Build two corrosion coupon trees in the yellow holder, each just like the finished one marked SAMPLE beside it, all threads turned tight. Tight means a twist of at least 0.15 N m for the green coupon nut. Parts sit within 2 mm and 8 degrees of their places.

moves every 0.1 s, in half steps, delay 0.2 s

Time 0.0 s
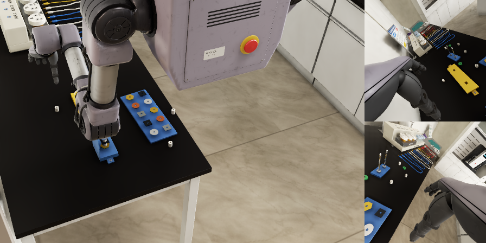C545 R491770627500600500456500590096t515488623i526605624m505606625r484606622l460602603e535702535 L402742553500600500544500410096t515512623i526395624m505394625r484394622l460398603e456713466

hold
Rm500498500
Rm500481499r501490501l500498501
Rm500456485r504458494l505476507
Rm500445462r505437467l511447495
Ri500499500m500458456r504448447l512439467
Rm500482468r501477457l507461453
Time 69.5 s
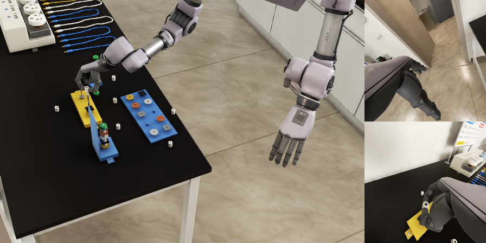C545 R423785577483590460415507553003t515533608i522557610m505545565r488542558l472539552e511744641 L587742478500600500554500584096t515512623i526395624m505394625r484394622l460398603e627743555

R501518502
R501526502
R500540500
R500552500
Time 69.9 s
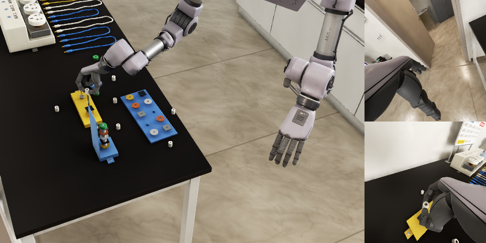C545 R423788577482590460415507553003t515533608i522557610m505545565r488542558l472539552e512744641 L586742478500600500554500584096t515512623i526395624m505394625r484394622l460398603e627743555

R500556500
R500554500
R500544500
R502532499t501503499i500497498
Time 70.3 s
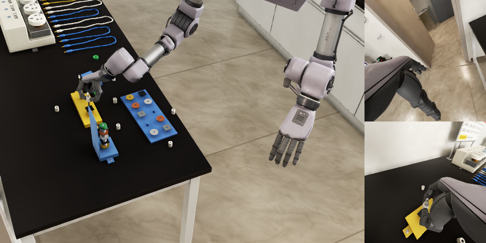C545 R423800577483590460415507553003t515533608i522557609m505545565r488542558l472539552e512744638 L586742478500600500554500584096t515512623i526395624m505394625r484394622l460398603e627743555

R500520500t500501500i500499500
R500510500t500499500i500501500
R500504500
Rt500499500i500501500
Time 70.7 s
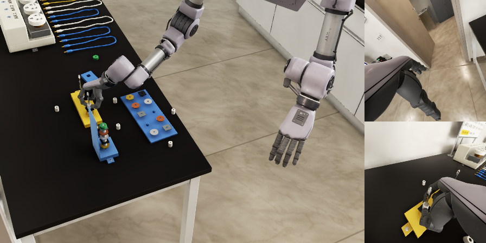C545 R423806577483590460415507553004t515532608i522557610m505545565r488542558l472539552e512744637 L586742478500600500554500584096t515512623i526395624m505394625r484394622l460398603e627743555

Rt500499500i500501500
Rt500496500i500503500
Rt500493500i501508499m500499503r500499502l500499502
Rt501495500i501508500m500499505r500499505l500499504
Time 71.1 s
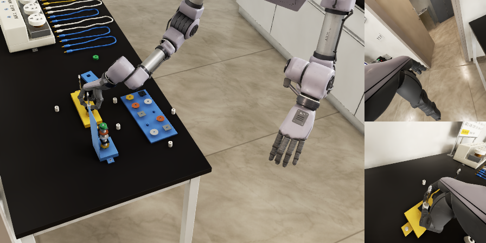C545 R423806577482590460415507553006t515531608i522559610m505545565r488542558l472539552e513744637 L586742478500600500554500584096t515512623i526395624m505394625r484394622l460398603e627743555

Rt501498500m500499507r500499506l500499505
R498496501m500500506r500499505l500499505
R498476501m500500504r500500503
R500454500r500500502
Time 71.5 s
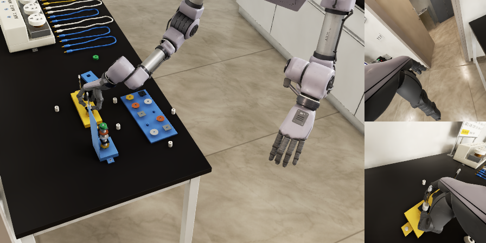C545 R423806577482590460415507553015t515526608i523567610m505543572r489540564l473538557e513744637 L586742478500600500554500584096t515512623i526395624m505394625r484394622l460398603e627743555

R500440500m500500501l500500501
R500434500
R500430500
R504434502t500498500i500502500
